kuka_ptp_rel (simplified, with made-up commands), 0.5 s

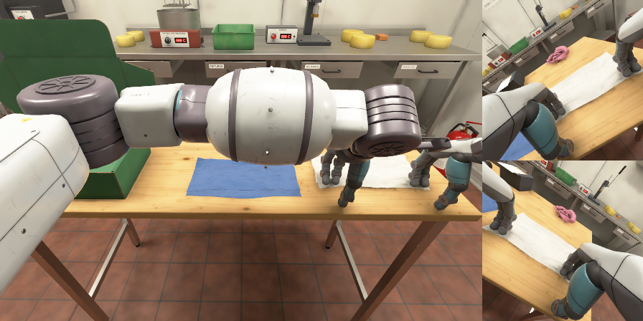R joints 102 85 -65 119 68 -65 39, 659 -444 23, -7 0 -100, 100 -1 -7, 57, tips 21 20 153, 30 97 155, 5 96 154. L joints 125 7 -90 103 56 -93 95, 667 -231 23, -7 0 -100, -100 1 7, 56, tips 21 -20 153, 30 -97 154, 6 -96 154. Torso joints 292. Base. Head 0 37. Camera 261 0 415, 80 0 -60, 0 -100 0

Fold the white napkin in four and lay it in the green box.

R: PTP_REL {A1 0.94, A2 0.78, A3 1.88, A4 -0.66, A5 4.61, A6 1.73, A7 -8.33}
R: GRIP(56.2)
R: SET_index({index_x -1.1, index_y -1.0, index_z -0.2})
L: PTP_REL {A1 1.48, A2 1.13, A3 1.47, A4 1.38, A5 0.09, A6 1.98, A7 -5.35}
L: GRIP(55.7)
L: SET_index({index_x -0.6, index_y 1.4, index_z -0.2})
